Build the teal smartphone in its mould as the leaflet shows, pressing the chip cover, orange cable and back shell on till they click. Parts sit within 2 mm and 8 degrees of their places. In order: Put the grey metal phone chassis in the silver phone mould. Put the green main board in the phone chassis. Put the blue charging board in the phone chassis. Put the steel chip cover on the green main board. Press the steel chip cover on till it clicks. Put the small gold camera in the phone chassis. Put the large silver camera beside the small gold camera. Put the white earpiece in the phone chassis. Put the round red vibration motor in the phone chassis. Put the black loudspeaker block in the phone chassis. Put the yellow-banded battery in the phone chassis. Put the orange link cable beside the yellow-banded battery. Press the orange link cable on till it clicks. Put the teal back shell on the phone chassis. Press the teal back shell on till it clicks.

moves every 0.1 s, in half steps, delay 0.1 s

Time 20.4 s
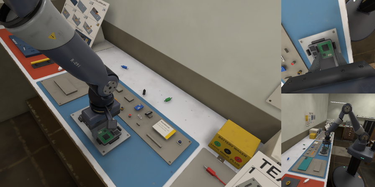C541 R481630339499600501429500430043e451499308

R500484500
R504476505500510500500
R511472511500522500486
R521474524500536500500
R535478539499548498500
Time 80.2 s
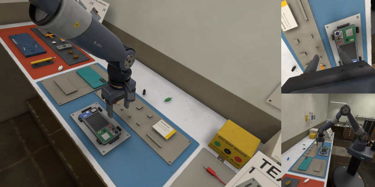C541 R496622358503600501428503430065e451504313

R598500477498500501500
R597500478
R597500478501500502500
R592502479501500502500
R584506481
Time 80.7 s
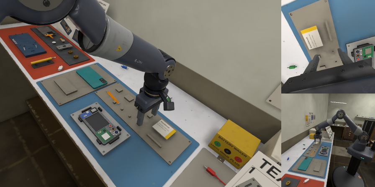C541 R525622352500600501428501430065e468517309

R567508486498500501500
R551510488
R532510493
R516510495
hold
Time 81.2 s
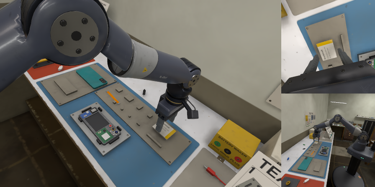C541 R537625350499600500428500430065e475526308

R500502497
hold
hold
hold
R498506501
R498514501
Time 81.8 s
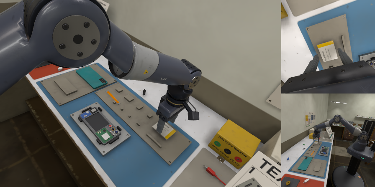C541 R538625349500600500428500430065e475527308

R498516501
R498514501
R497512500
R499510498
hold
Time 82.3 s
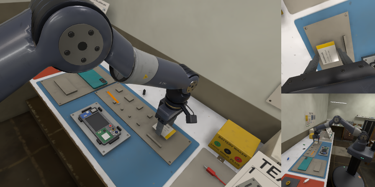C541 R538630350500600500428500430065e476529309

hold
R497498500500500500489
hold
hold
hold
